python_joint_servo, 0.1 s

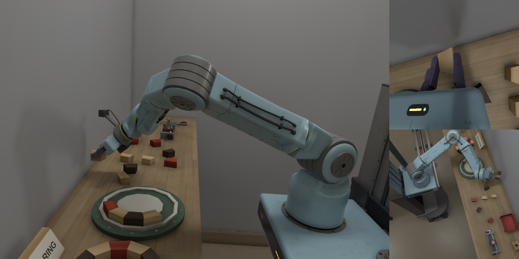R joints -17 63 -60 102 111 60 61, 695 -197 936, 76 -9 -64, -10 -99 1, 27. Torso joints 536. Camera 426 729 1315, -3 -96 -29, -100 1 8
arm.servo_j([-0.299, 1.096, -1.055, 1.788, 1.935, 1.055, 1.059])
arm.gripper.move(0.027)
torso.move(0.536)

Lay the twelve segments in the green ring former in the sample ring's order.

arm.servo_j([-0.272, 1.046, -1.022, 1.798, 1.815, 1.181, 0.919])
arm.gripper.move(0.018)
